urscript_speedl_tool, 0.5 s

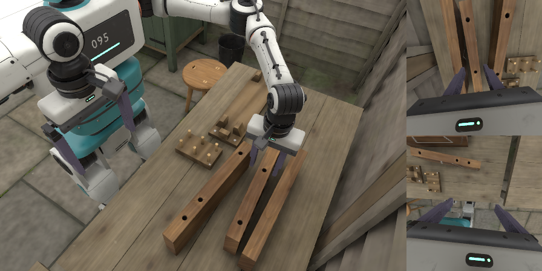R -206 473 348, 0 100 0, -60 0 -80, 128. L 174 663 417, 0 100 0, -88 0 47, 56. Base. Camera 1596, 0 78 62, 100 0 0

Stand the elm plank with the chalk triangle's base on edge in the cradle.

speedl(in_tool([0.000, 0.000, 0.000, 0.00, 0.00, 0.00]), a=5) # right
rq_move(0) # right
speedl(in_tool([-0.001, -0.002, 0.162, 0.00, 0.00, 0.02]), a=5) # left
rq_move(143) # left
set_base([0.000, 0.000, 0.000])
